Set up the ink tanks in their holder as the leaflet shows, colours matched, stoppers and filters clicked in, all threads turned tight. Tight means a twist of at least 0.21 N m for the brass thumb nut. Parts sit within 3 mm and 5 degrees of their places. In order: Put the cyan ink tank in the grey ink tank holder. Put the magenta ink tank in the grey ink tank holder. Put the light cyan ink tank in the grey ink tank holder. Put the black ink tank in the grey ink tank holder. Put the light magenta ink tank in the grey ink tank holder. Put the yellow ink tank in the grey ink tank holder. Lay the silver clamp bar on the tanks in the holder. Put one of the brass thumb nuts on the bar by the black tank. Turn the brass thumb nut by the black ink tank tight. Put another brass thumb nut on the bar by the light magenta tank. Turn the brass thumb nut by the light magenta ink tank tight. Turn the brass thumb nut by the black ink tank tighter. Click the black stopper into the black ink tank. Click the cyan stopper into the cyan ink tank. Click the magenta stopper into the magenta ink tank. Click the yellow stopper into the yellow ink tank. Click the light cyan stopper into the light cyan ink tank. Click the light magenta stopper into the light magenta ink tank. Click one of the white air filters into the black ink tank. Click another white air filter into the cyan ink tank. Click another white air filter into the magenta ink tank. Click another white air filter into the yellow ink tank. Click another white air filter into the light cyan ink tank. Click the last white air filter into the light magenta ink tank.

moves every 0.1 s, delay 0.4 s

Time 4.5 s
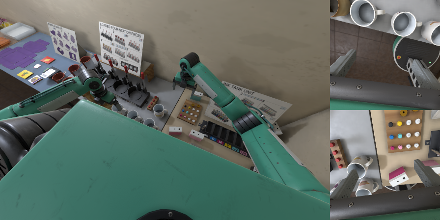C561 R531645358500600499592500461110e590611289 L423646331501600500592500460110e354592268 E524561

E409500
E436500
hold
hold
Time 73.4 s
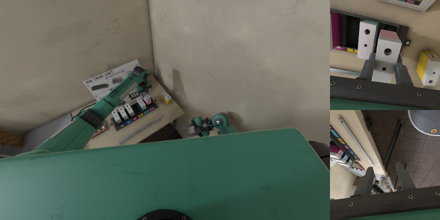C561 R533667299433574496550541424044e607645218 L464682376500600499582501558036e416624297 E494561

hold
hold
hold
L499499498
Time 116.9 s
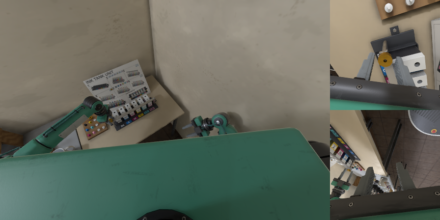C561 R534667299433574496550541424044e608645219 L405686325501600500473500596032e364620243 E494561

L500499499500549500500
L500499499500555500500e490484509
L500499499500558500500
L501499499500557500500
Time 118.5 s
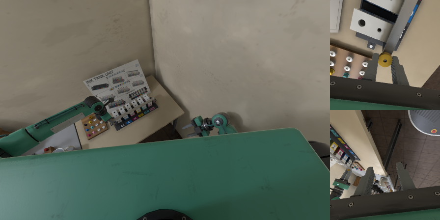C561 R534667300433574496550541424044e608645219 L405686325500600500556500417025e355602253 E494561

L502499499500558500500
L502499499500558500500
L502499499500558500500
L502499499500558500500
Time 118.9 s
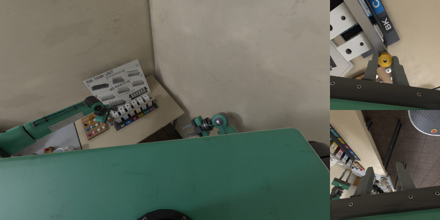C561 R534667299433574496550541424044e608645219 L405686325500600500471500404025e354599255 E494561

L502499498500558500500e498490507
L501499498500558500500
L501499498500550500500
L501499498500541500500
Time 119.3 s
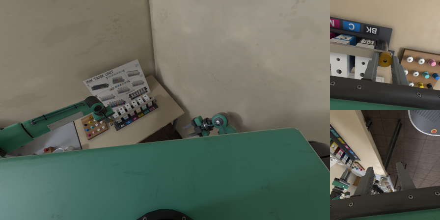C561 R534667299433574496550541424044e608645219 L405686325500600500408500461025e353596257 E494561

L501499498499524500500
hold
L501499498500501500500
hold
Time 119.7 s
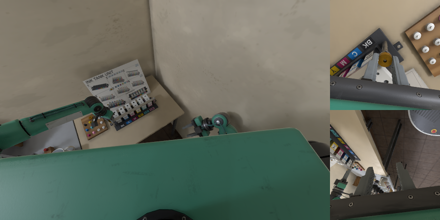C561 R534667299433574496550541424044e608645218 L405686325501600500404500529025e353593259 E494561

hold
L501499499500500500500
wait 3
L501499499500499500515
L501499498500496500500
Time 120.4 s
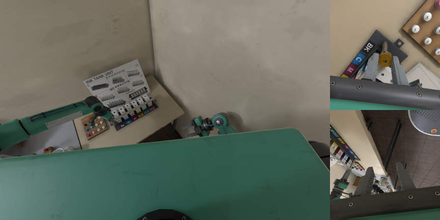C561 R534667299433574496550541424044e608645218 L405686325501600500409500543025e353592260 E494561

L501499498500481500500
L500499499500463500500
L500499500500451500500
L500499499500445500500
L501499499500442500500
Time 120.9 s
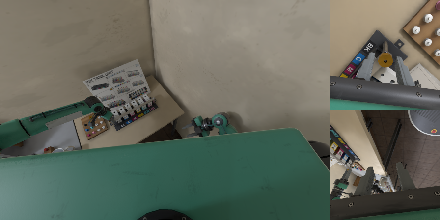C561 R534667299433574496550541424044e608645218 L405686324501600500405501531040e353593259 E494561

L501499499500442500500
L501499500500443501500
L501499500500443501500e502506498
L500499499500442500500
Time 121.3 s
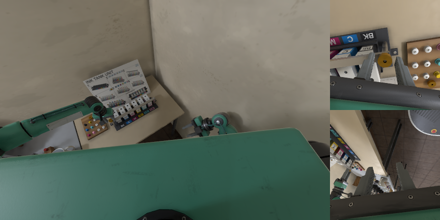C561 R534667299433574496550541424044e608645219 L405686325501600500412501452040e353596257 E494561

L500499499500443500500
L501499499500443500500
L501499499500442500500
L500499499500442501500
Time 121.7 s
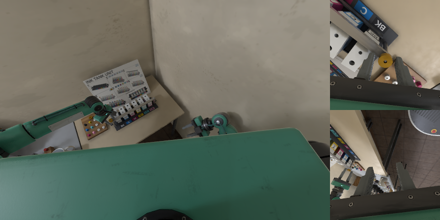C561 R534667299433574496550541424044e608645219 L405686325501600500481500402040e354599255 E494561

L501499499500442501500e503507497
L501499499500442500500
L501499500500442500500
L501499499500442500500
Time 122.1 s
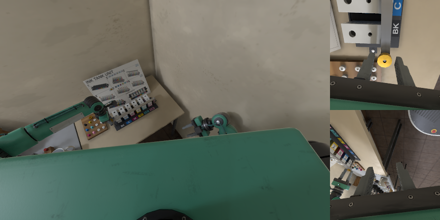C561 R534667299433574496550541424044e608645219 L405686325501600500563500423040e355603252 E494561

L500499499500442500500
L501499499500441500500
L501499499500442500500e505511495
L500499499500442501500
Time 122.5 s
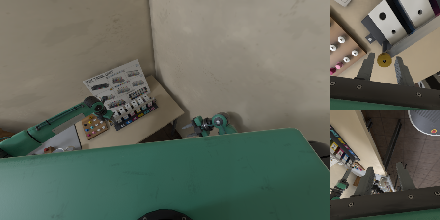C561 R534667299433574496550541424044e608645219 L405686325501600500600499499040e357607250 E494561

L500499499500442501500
L501499499500443500500
L501499499500443500500e508513494
L501499499500451500500
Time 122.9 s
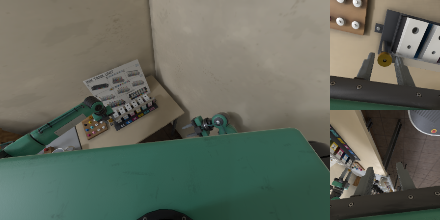C561 R534667299433574496550541424044e608645219 L405685325501600500563500577040e359612247 E494561

L500499500500462500460
L500499499500477501500
L501499499500494501500
L501499499500516500500
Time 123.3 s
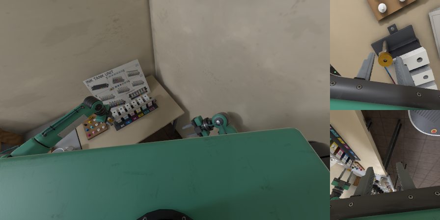C561 R534667299433574496550541424044e608645219 L405685325501600500486500599040e362618244 E494561

L501499499500536500500
L501499499500549500500
L501499499500555500500
L501500499500558499500
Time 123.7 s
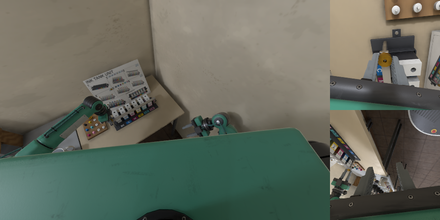C561 R534667299433574496550541424044e608645219 L405685325501600500476500597025e363619244 E494561

L501500499500558499500e492484509
L501500499500558500500
L501500499500557500500
L501500499500559500500
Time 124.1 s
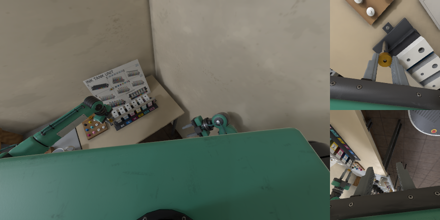C561 R534667299433574496550541424044e608645219 L405685325500600500553500585025e360614247 E494561

L501500499500558499500
L501500499500558499500
L501500499500557500500
L501500499500559500500
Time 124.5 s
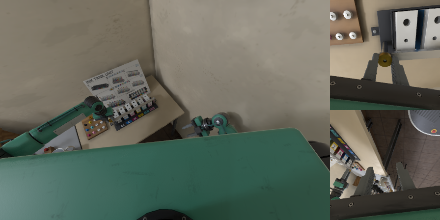C561 R534667300433574496550541424044e608645219 L405686325500600500597500524025e358609249 E494561

L501500499500559500500
L501500499500557499500
L501500499500557499500
L501500499500559500500e497490508
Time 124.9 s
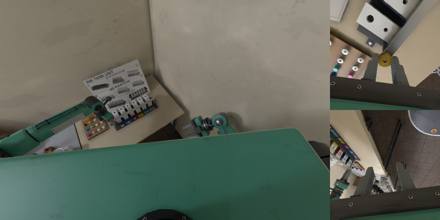C561 R534667299433574496550541424044e608645219 L405686325500600500572500431025e355604252 E494561

L501500499500558500500
L501500499500558500500
L501500499500558500500
L501500499500558500500
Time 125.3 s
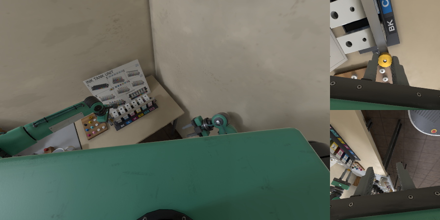C561 R534667299433574496550541424044e608645219 L405686325501600500493500400025e354599255 E494561

L501500499500559500500
L501500499500558500500
L501500499500556500500
L501500499500551500500
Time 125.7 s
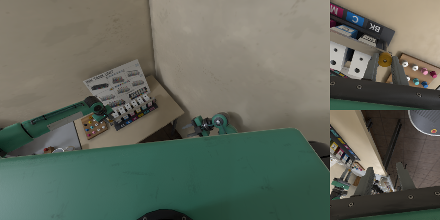C561 R534667299433574496550541424044e608645219 L405686325501600500418501442025e353596257 E494561

L501500499500542500500
L501500499500524500500
hold
L501500499500501500500
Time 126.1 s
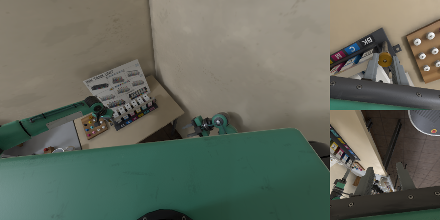C561 R534667299433574496550541424044e608645219 L405686325501600500402501522025e353593259 E494561

hold
hold
L501499499500500500500
hold
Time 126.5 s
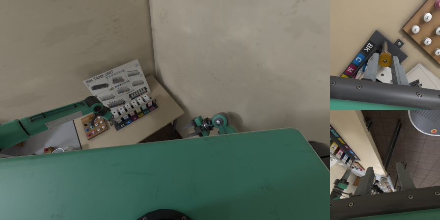C561 R534667299433574496550541424044e608645219 L405686325501600500409500542025e352593259 E494561

hold
hold
L501499499500500500513
hold
L501500499500499500500
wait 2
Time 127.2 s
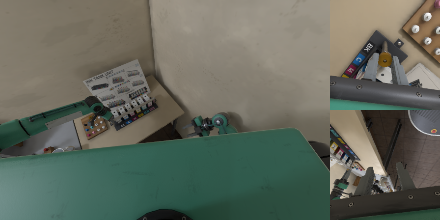C561 R534667299433574496550541424044e608645219 L405686325501600500410500543027e353593259 E494561

hold
L500498499
L500490499
L499482500500499500500
L492480502500495500500
L481484504500489500500
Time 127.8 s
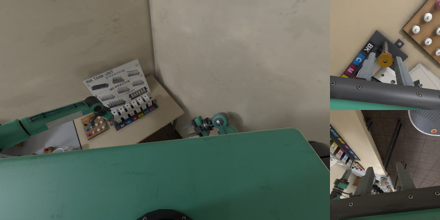C561 R534667299433574496550541424044e608645219 L405686325501600500409501542038e353593259 E494561

L467497508500481500500
L454510513500474500500
L446518515500470500500
L444520516500468500500
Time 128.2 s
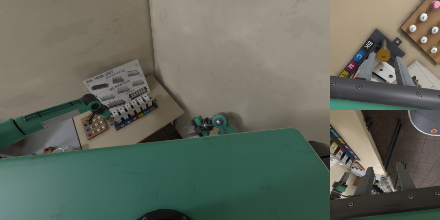C561 R534667299433574496550541424044e608645219 L402679325501600500407501537038e350589257 E494561

L444519516500468500500
L444519515500468501500
L449519514500470501500
L456518513500474500500e509510514
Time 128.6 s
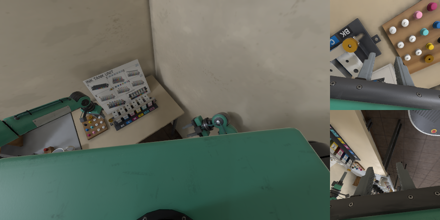C561 R534667299433574496550541424044e608645219 L382684331501600500400501498038e350589255 E494561

L471519508500483501500
L486518504501492501500
L497512501501497501500
hold
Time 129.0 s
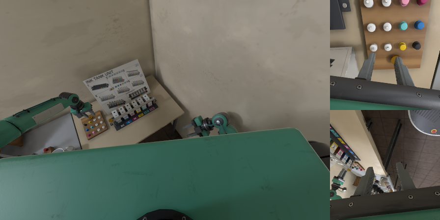C561 R534667299433574496550541424044e608645219 L358693338501600499412501453038e353594258 E494561

hold
hold
L501499499
hold
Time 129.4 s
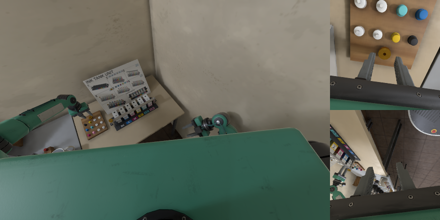C561 R534667299433574496550541424044e608645218 L351700340501600500419501442038e355597260 E494561

L501502499
L502508499
L502513500
L501514500
L502511499
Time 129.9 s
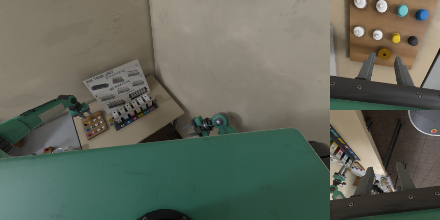C561 R534667299433574496550541424044e608645218 L351700340500600500419500442038e355597261 E494561

L501505498
L501500499500501500500
hold
L501498500500500500500
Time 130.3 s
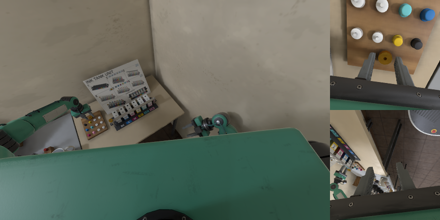C561 R534667299433574496550541424044e608645218 L352706340501600500418501442038e358601262 E494561

L501499499500500500462
L501499499
hold
hold
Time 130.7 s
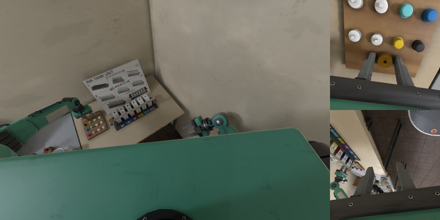C561 R534667299433574496550541424044e608645218 L352707340501600500418501443038e358601263 E494561

L501495499
L501486500500499500500
L504473501500496500500
L511459502500490500500
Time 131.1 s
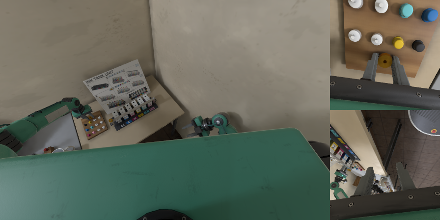C561 R534667299433574496550541424044e608645218 L352707340501600500418501443027e358601263 E494561

L521455504500481500500
L533464508500469500500e496489504
L542478511499461501500e503498510
L546488513499458501500e508505515
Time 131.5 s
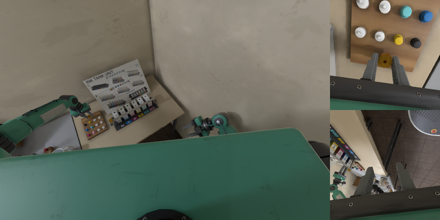C561 R534667299433574496550541424044e608645218 L354696340501600500423501437027e354596260 E494561

L547493512500457500500
L546494512501456500500
L546494511500456500500
L547494511500456500500
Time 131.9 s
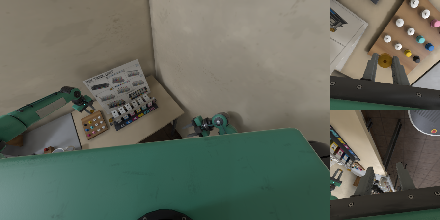C561 R534667299433574496550541424044e608645219 L370686345500600500466500406027e354594262 E494561

L547494512500457501500
L546494511500457500500e518512520
L547494511500456500500
L546494512500456500500
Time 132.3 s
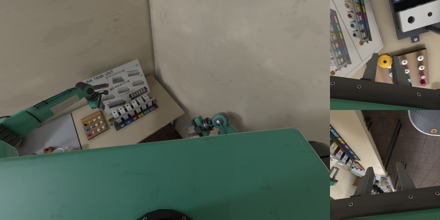C561 R534667299433574496550541424044e608645219 L390684351501600500532500405027e360599269 E494561

L545495511500457500500
L546495511500457500500
L547494511500456500500
L546494511500456501500e530514520
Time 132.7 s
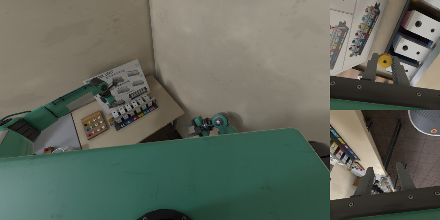C561 R534667299433574496550541424044e608645218 L410682356501600500583499444027e368605277 E494561

L545495511501457501500e532513520
L546494512501456500500e535514519
L546494511500456500500e537514517
L546494511501457500500e539513517
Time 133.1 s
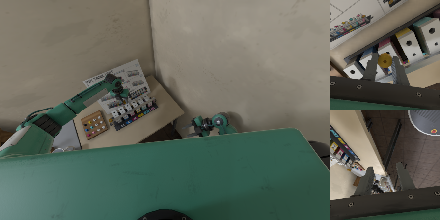C561 R534667299433574496550541424044e608645218 L430680362501600499600499507027e380612285 E494561

L545494511501457500500
L545494511501457500500
L545494511500458500500
L544495511500458500500
